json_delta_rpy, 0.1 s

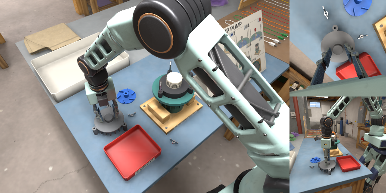R 549 209 63, 1 0 -100, -22 -97 0, 48. Base. Camera 65 292 724, 57 -30 -76, -50 -87 -3

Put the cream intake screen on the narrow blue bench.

{"arm": {"position": {"x": 0.0, "y": 0.1, "z": 0.8}}}
